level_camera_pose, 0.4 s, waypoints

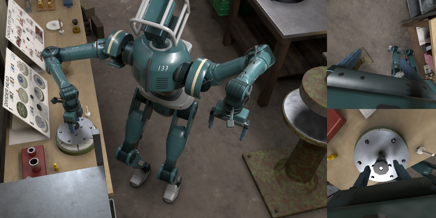R -360 1320 1113, 0 100 0, 11 0 99, 65. L 275 1011 845, 0 100 0, -89 0 45, 110. Base. Camera 1426, 3 73 68, 100 -4 0
R410830528500600500511500599065 L569753461500600500411500545110 B500500500

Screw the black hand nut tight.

R420819526500600500510500600065
